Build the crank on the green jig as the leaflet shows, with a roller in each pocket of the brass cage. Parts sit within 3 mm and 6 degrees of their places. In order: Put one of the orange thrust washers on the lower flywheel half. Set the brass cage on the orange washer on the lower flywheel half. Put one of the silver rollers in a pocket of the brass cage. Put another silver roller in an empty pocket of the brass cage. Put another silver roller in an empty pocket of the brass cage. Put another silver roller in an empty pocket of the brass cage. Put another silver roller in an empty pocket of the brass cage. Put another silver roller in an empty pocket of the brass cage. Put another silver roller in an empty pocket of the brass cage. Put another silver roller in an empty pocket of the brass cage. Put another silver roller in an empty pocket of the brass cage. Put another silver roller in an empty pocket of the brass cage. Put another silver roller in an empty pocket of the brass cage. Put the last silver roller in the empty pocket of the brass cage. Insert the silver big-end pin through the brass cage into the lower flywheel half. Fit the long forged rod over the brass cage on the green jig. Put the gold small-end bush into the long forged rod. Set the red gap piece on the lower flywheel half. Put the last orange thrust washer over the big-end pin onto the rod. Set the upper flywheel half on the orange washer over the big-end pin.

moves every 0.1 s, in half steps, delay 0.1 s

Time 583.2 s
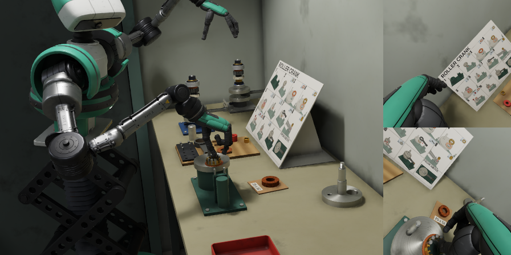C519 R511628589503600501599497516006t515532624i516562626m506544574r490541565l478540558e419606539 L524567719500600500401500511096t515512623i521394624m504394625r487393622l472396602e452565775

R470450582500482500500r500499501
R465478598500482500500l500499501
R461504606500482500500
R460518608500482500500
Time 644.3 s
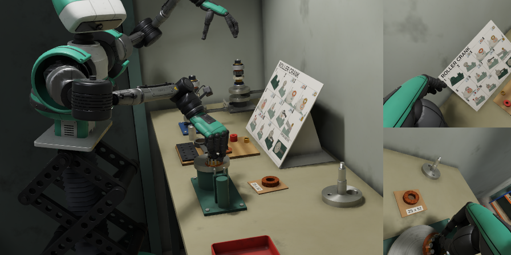C519 R510634584502600498576497435000t515537624i516555626m507545562r490542556l478542551e436571536 L524567719500600500401500511096t515512623i521394624m504394625r487393622l472396602e452566775

Rt500499500i500501500r500499500
Rr500499500
Rt500499500i500502500
Rt500498500i499502500
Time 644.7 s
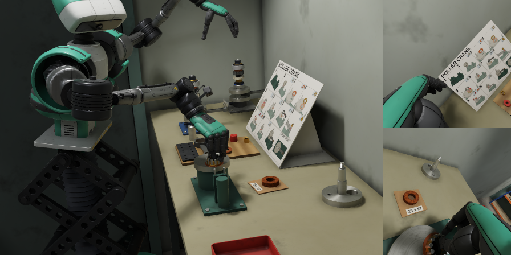C519 R510634584502600498576497435000t515536624i516556626m507545562r490542556l478542551e436571536 L524567719500600500401500511096t515512623i521394624m504394625r487393622l472396602e452566775

Rt500497500i499504500
Rt500495500i499506500m500500502r500498502l500500502
Rt500497500m500498507r500499506l501498505
Rt500499500i500503500m500499505r500500505l500499503
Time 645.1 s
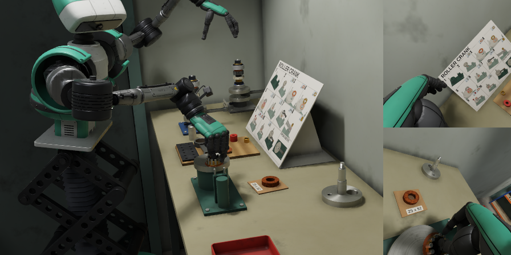C519 R510634584502600498576497435006t515532624i515560626m507545563r490541557l478542552e436571536 L524567719500600500401500511096t515512623i521394624m504394625r487393622l472396602e452566775

Rm499499507r500500504l501498505
Rm499500505l500499504
R500498500m500500505r500500502
R500490500m500500502r500500502
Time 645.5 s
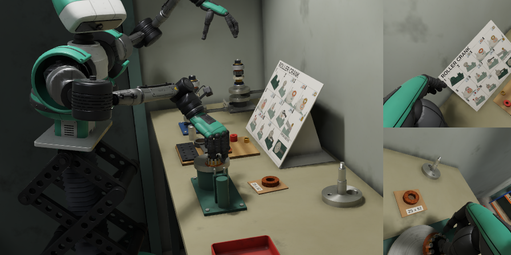C519 R510634584502600498576497435006t515532624i516562626m506543571r490541562l479539558e436571536 L524567719500600500401500511096t515512623i521394624m504394625r487393622l472396602e452566775

R500478500m500500502l500500501
R498478501r500500502
R497488500
Rr500500502
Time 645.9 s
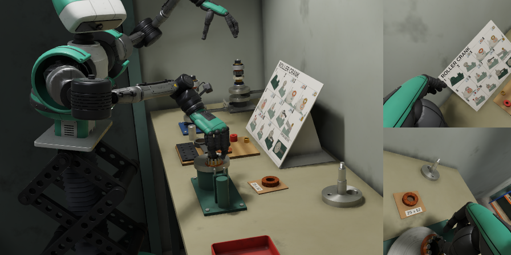C519 R510631584502600498576497435006t515532624i516562626m506543574r490541565l478539559e436570536 L524567719500600500401500511096t515512623i521394624m504394625r487393622l472396602e452566775

hold
hold
Rt500497500i499502499
Rt500492500i499508499
Rt500487500i499513500
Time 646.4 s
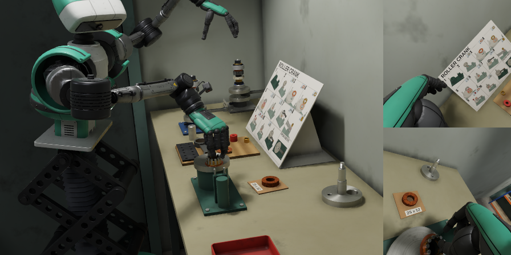C519 R510631584502600498576497435010t515529624i515564625m506544574r490541566l478539559e435570536 L524567719500600500401500511096t515512623i521394624m504394625r487393622l472396602e452566775

Rt500483500i500517500
Rt500486500i500513500
Ri500508500
hold
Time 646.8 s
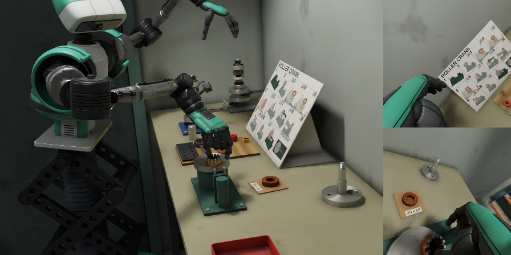C519 R510631584502600498576497435035t515513625i515581625m506544574r490541566l478539559e435570536 L524567719500600500401500511096t515512623i521394624m504394625r487393622l472396602e452566775

hold
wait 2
R498500501500496500500
R497500505501482502500
R493500508501468502500
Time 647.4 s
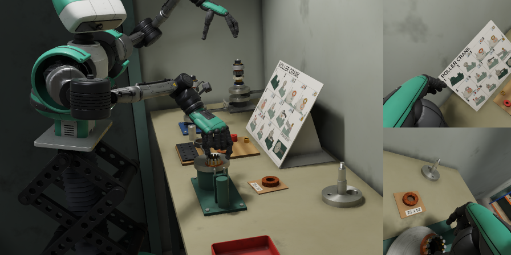C519 R510631584502600498579498438037t515511625i515582626m506544574r490541566l478539559e434570536 L524567720500600500401500511096t515512623i521394624m504394625r487393622l472396602e452566775

R492500509501460502500
R489502509501460502500
R489504511504462502500
R490510510504466502500
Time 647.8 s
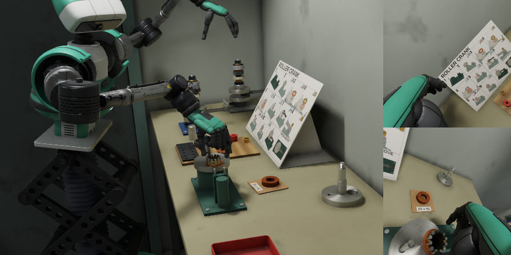C519 R508631586500600500592499462037t515511625i515582626m506544574r490541566l478539559e427571533 L524567719500600500401500511096t515512623i521394624m504394625r487393622l472396602e452566775

R493522508501480502500
R495530504
R498522501
R500508500
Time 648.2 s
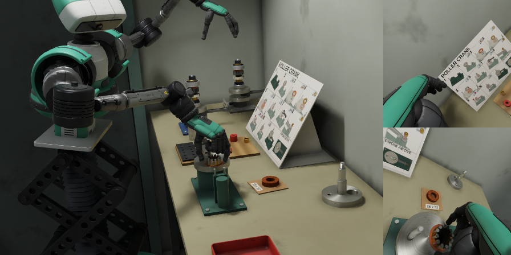C519 R507636587500600500595500470037t515511625i515582626m506543574r490541566l478539559e426573532 L524567719500600500401500511096t515512623i521394624m504394625r487393622l472396602e452566775

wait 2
Rt500504500i500497500
R500500500t500506500i500495500
hold
Rt500504500i500495500
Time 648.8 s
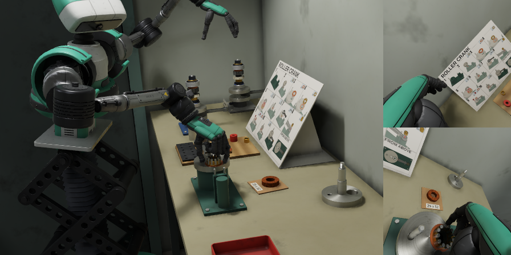C519 R507636587500600500595500470031t515515625i515579626m506543574r490541566l478539559e426573532 L524567719500600500401500511096t515512623i521394624m504394625r487393622l472396602e452566775

Rt500504500i500494500
Rt500504500
Rt500504500i500494500
Rt500501499i500497499
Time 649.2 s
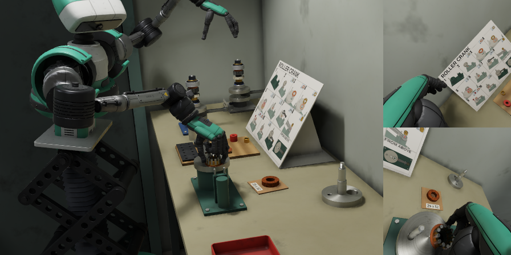C519 R507636587500600500595500470025t515518625i515574626m506543574r490541566l478539559e426573532 L524567719500600500401500511096t515512623i521394624m504394625r487393622l472396602e452566775

Rt501506499i501493499m500500498r500500498l501500499
Rt501507499i501492499m500500497r500500497l501500497
Rt501508499i501493499m500500497
Rt500508499m500500497r500500497
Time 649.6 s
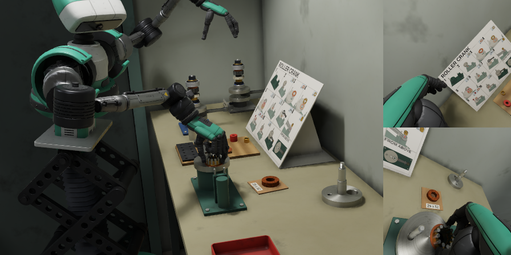C519 R507636587500600500595500470024t515519624i515572626m506543572r490541564l479540557e426573532 L524567719500600500401500511096t515512623i521394624m504394625r487393622l472396602e452566775

Rm500500497r500500497l500500498
R500498500500504500500m500500497l500500498
R499498498500508500500i500493499m500500497r499500497l500500498
R499498498500512500500m500500497r499500497l500501498
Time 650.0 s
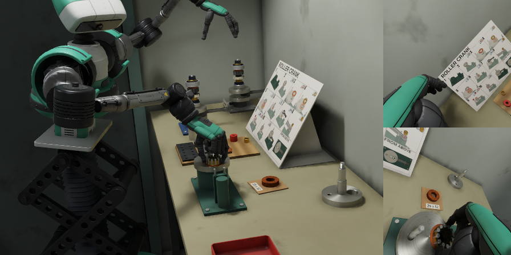C519 R507636587500600500595500469024t515519624i515572625m506543568r491540561l479540555e426573532 L524567719500600500401500511096t515512623i521394624m504394625r487393622l472396602e452566775

R499498498500512500500
hold
Rm500501498r500501499l500501499
hold
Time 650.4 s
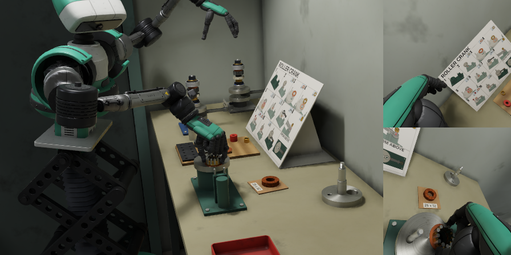C519 R507636587500600500593500463024t515519624i514572626m506544565r490541558l478541553e427573533 L524567719500600500401500511096t515512623i521394624m504394625r487393622l472396602e452566775

hold
Rt500505499i501495499
Rt500501500i500498500m500500501
Rt500499500i500501500
Rt500499500i500502500
Rt500498500i500502500
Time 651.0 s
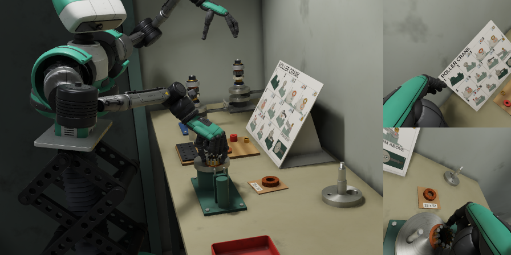C519 R507636587500600500593500463026t515518624i514574626m506544565r490541558l478541552e427573533 L524567719500600500401500511096t515512623i521394624m504394625r487393622l472396602e452566775

Rt500497500i500502500
Rt500494500i500506500m500499502r500500502l500499501
Rt500496500m500499505r500500503l501498503
Rt500498500m500500506r500500504l500499503
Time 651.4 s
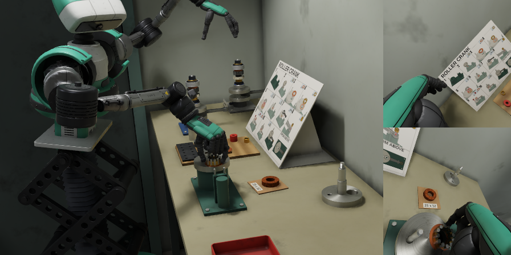C519 R507636587500600500593500463032t515514624i514578626m506544566r490541559l478541553e427573533 L524567719500600500401500511096t515512623i521394624m504394625r487393622l472396602e452566775

Rm500500506r500500502l501498503
Rm500500504r500500502l501499503
Rm500500503r500500502l501499503
R500498500
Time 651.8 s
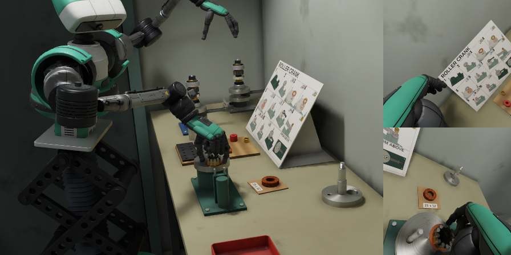C519 R507636587500600500593500463034t515513624i514580626m506544573r490541562l479539557e427573533 L524567719500600500401500511096t515512623i521394624m504394625r487393622l472396602e452566775

R500488500r500500502
R500478500r500500502l500500501e496488498
R498472501e496488498
R498472501e496490498
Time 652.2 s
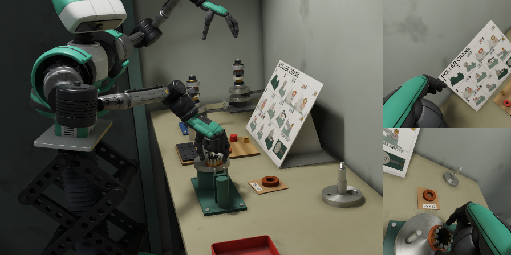C519 R507633587500600500593500463034t515513624i514580626m506544574r490541565l479539559e427571533 L524567719500600500401500511096t515512623i521394624m504394625r487393622l472396602e452565775

Rr500499501e500494500
R502492499
hold
hold
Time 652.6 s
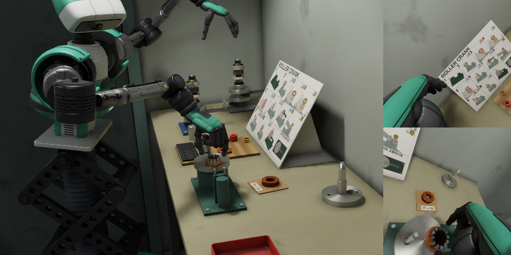C519 R507630587500600500593500463034t515513624i514580626m506544574r490540566l479539559e427571533 L524567720500600500401500511096t515512623i521394624m504394625r487393622l472396602e452566775

Ri501500500
Rt500497501i501504501m500500506
Rt500489501i504513501m499503524
Rt500481500i505520500m498526544
Rt501479498i507518499m500550543
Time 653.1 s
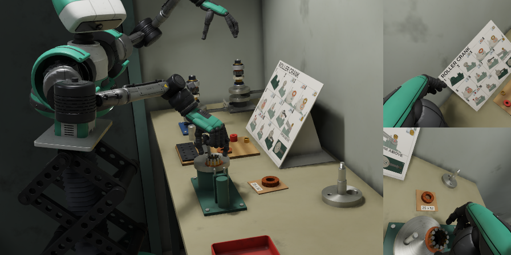C519 R507630587500600500593500463045t514506625i517589627m506544589r490540566l479539559e427570533 L524567719500600500401500511096t515512623i521394624m504394625r487393622l472396602e452566775

Ri506513498m501559527
Rm502537507
Rm501519500
hold
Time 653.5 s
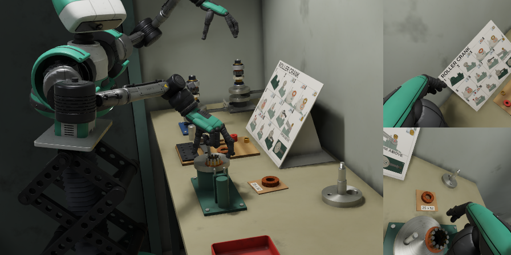C519 R507630587500600500593500463096t515489623i524605624m506602625r490540566l479539559e427570533 L524567719500600500401500511096t515512623i521394624m504394625r487393622l472396602e452566775

R499498506t500502501i500494501m500495501
R496492524500498500500t500508501i500488501m500487500
R493490549500494500500t500511501i500485501
R491492576500488500500t500513501i500488500m500489500
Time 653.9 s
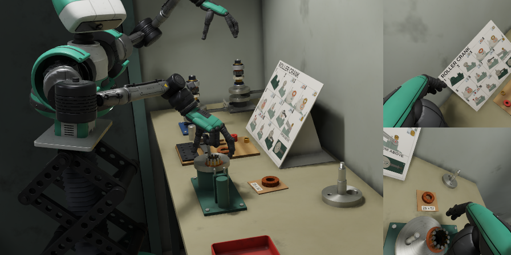C519 R506629590500600500593500464089t515492624i524596625m506596625r490540566l479539559e430570534 L524567719500600500401500511096t515512623i521394624m504394625r487393622l472396602e452566775

R487498594500484500500i500488500m500488500
R486502605500482500500i500488500m500488500e572492537
R485504608500482500500t499503498i500489500m500488500e577492547
R485506611500480500500t499507499i500495500m500495500e579494555
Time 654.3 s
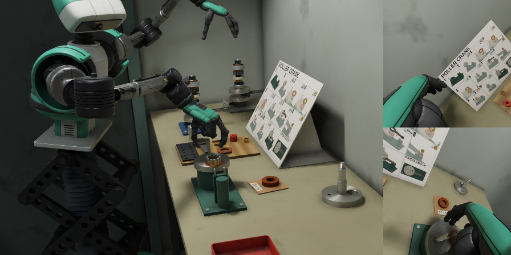C519 R504629609500600500597500474063t515504625i524581625m506582625r490540566l479539559e444569541 L524567719500600500401500511096t515512623i521394624m504394625r487393622l472396602e453566775

R485508611500480500500t500510500i500496500m500495500e576498558
R484510609500480500500t500511500m500498500e573502565
R485510608502480499500t500501500i500497500m500497500e567504570
R485510608503480500500t500505499i500496499m500496499r500500498l500501498e562506576
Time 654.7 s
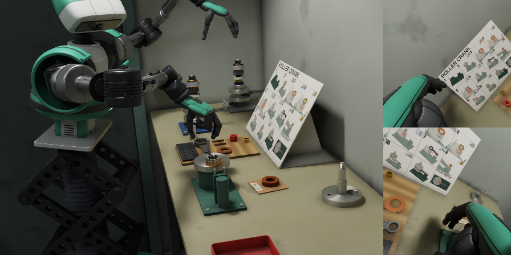C519 R501631632500600499599500487047t515514625i524576625m506576625r490540566l479539559e459569554 L524567719500600500401500511096t515512623i521394624m504394625r487393622l472396602e452566775

R485512608501480502500t500503500i500501500m501500500r500501500l500500501e558508581
R485512608500480500500i500499500m500499500r500501500l500500501e554510585
R485514608502480499500i500502500m500502500r500500501e546510586
R485514608502480499500i500501500m500501500e541512588
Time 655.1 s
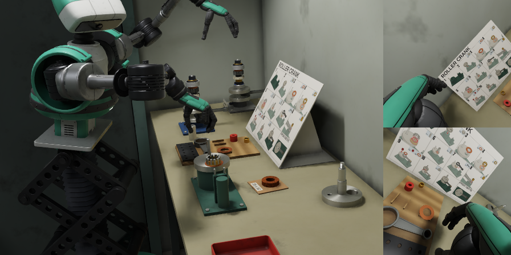C519 R498634654500600500600500501042t515517625i524575625m506574625r490541566l478539559e470570571 L524567719500600500401500511096t515512623i521394624m504394625r487393622l472396602e452565775

R485514608502480499500e533514591
R487514609502480499500e527516593
R485516608502480499500e520514594
R484520606500480500500e514518593
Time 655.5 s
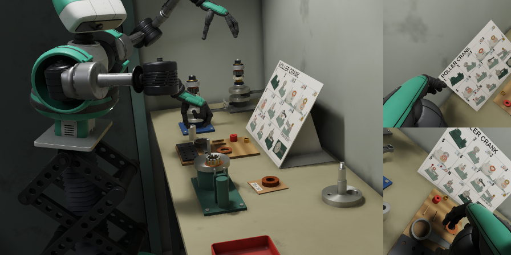C519 R496637676500600500599500515043t515517625i524576625m506575625r490540566l478539560e476573590 L524567719500600500401500511096t515512623i521394624m504394625r487393622l472396602e453566775

R486520605500480500500
R488520598502482499500e500544578
R488520585502486499500e494562563
R491522563503492500500e489564547
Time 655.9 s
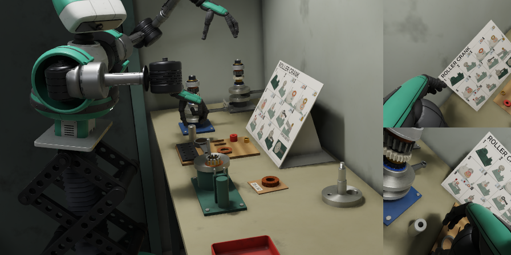C519 R493641697500600499596500528043t515517625i524576625m507575625r490540566l478539560e476581607 L524567720500600500401500511096t515512623i521394624m504394625r487393622l472396602e453566775

R494520541502496499500e489552531
R499512518e494530515
hold
R502498499
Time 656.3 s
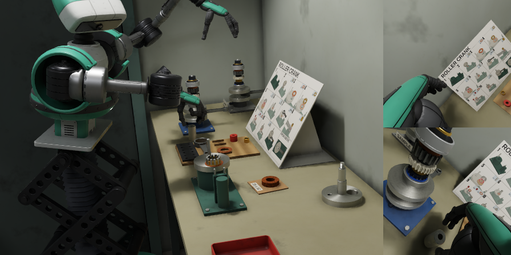C519 R492644704500600500595500531043t515517625i524576625m507575625r490540566l478539560e475588611 L524567720500600500401500511096t515512623i521394624m504394625r487393622l472396602e453566775

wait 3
R500500500
hold
hold
R500502500
R498512501e494522499
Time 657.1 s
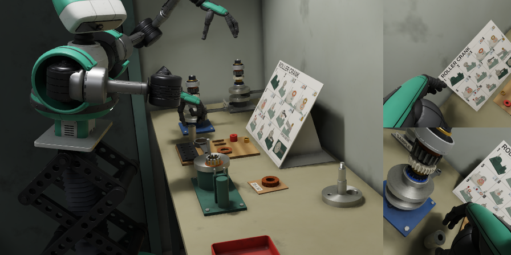C519 R492644704500600500595500531043t515517625i524576625m507575625r490540566l478539560e475588611 L524567720500600500401500511096t515512623i521394624m504394625r487393622l472396602e453566775

R498524501e489540499
R500526500e489542499
R500520500e492530499
R500512500e494518499
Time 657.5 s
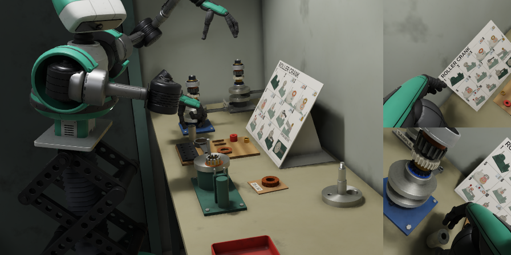C519 R492649704500600500595500531043t515517625i524576625m507575625r490540566l478539560e473595611 L524567720500600500401500511096t515512623i521394624m504394625r487393622l472396602e453566775

hold
hold
hold
Rt500506500i500495500m500496500
hold
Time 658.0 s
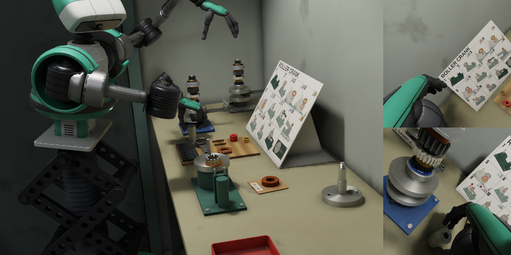C519 R492650704500600500595500531043t515518625i524576625m507575625r490540566l478539560e473596611 L524567719500600500401500511096t515512623i521394624m504394625r487393622l472396602e452566775

Ri500495500m500495500
Rt500505500i500495500m500495500
Rt500505500i500495500
Rt500505500i500495500m500495500
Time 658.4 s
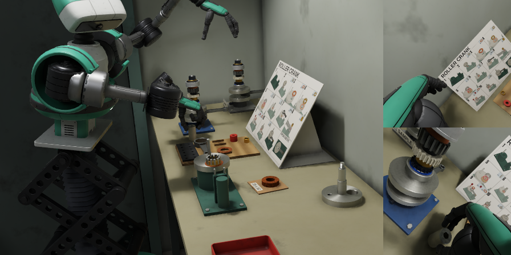C519 R492650704500600500595500531030t515524625i524569625m506569625r490540566l478539560e473596611 L524567720500600500401500511096t515512623i521394624m504394625r487393622l472396602e452566775

Rt500500499i500495500m500495500
Ri500499500
Ri500501500m500495500
Rm500495500
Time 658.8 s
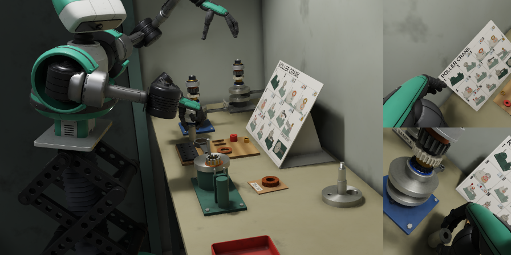C519 R492650704500600500595500531026t515524624i524565626m506564625r490540566l478539560e473596611 L524567720500600500401500511096t515512623i521394624m504394625r487393622l472396602e452566775

Ri500499500m499500500
Rt501507499i499495499m500499499r500500499l501500499
Rt501513498i499493499m500497498r500500497l501500497
Rt501515497i499493498m500494497
